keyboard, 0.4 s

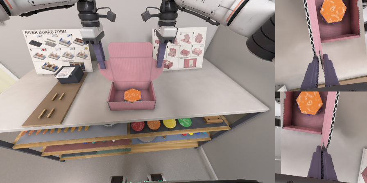R 110 241 427, 0 100 -3, -3 3 100, 2. L -174 241 419, 0 100 -3, 3 -3 -100, 13. Base. Camera 421, 0 72 70, 100 0 0

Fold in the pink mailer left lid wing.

R> s2 e2 x2 L> s1 q2 x12
